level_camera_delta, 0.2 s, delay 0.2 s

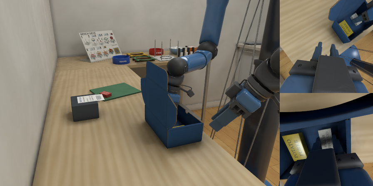R 87 411 778, -25 97 -9, -33 0 94, 39. L 209 282 514, -53 81 26, 44 0 90, 30. Base. Camera 432, 0 35 94, 100 1 0

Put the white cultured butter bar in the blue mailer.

R500501500500501500515 L500500500 B500500500
